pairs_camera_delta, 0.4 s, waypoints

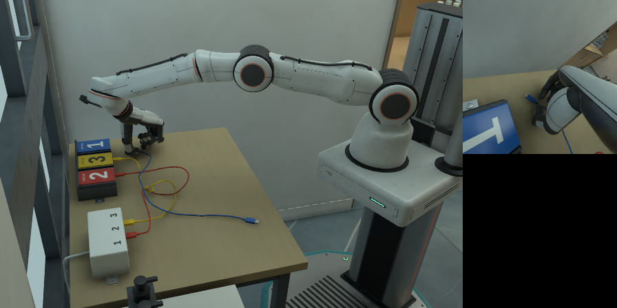R -293 -6 1474, -2 87 50, 55 -41 73, 5, tips 24 48 155, 26 86 156, 9 62 105, -14 57 93, -30 56 85. Base. Camera 773, 4 -85 -52

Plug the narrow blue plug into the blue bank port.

position x=+0 y=-4 z=-3 rotation rx=+2.7 ry=-3.0 rz=+3.6 grip=+1 thumb thumb_x=+0 thumb_y=-1 thumb_z=+0 index index_x=+0 index_y=+0 index_z=+0 middle middle_x=+0 middle_y=+0 middle_z=+0 ring ring_x=+0 ring_y=+0 ring_z=+0 little little_x=+0 little_y=+0 little_z=+0 | base forward=+0 left=+0 turn_left=+0.0
